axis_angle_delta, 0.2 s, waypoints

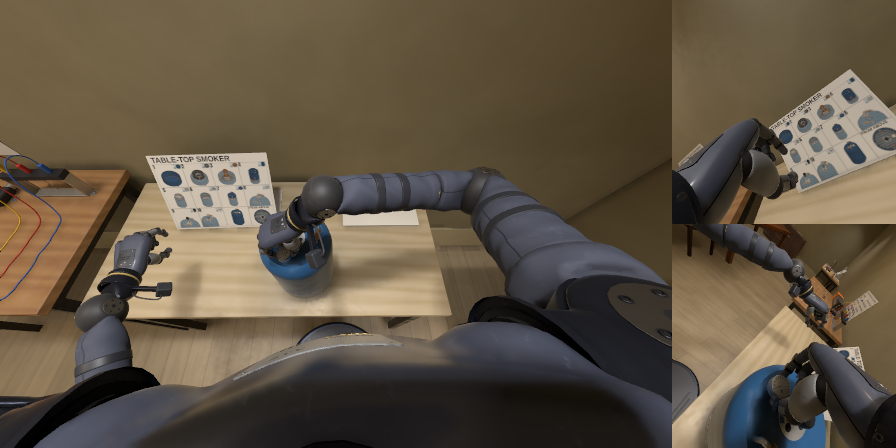R 341 76 322, 2 1 -100, 8 100 1, 17, tips 16 25 124, 16 68 125, 6 45 63, -10 43 56, -22 42 51. L 456 406 262, 58 0 -82, -82 0 -58, 17, tips 16 -25 124, 15 -69 125, 7 -44 74, -10 -40 65, -21 -40 59. Base. Head -10 60. Camera 113 -12 823, 49 -9 -87, -17 -98 0

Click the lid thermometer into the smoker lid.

right position: 0.1 -0.1 -1.4; rotation: -0.84 0.53 -0.12 0.8; gripper: 0.2; thumb: 0.3 3.3 -1.2; index: 0.5 -3.4 -1.5; middle: 0.0 0.0 0.0; ring: 0.0 0.0 0.0; little: 0.1 0.0 0.0
left position: 0.2 0.1 -0.1; rotation: -0.32 0.95 0.00 0.1; gripper: 1.6; thumb: 0.0 0.1 0.0; index: 0.0 0.0 0.0; middle: 0.0 0.0 0.0; ring: 0.0 0.0 0.0; little: 0.0 0.0 0.0
base: 0.0 0.0 0.0
head: 0.1 -0.1
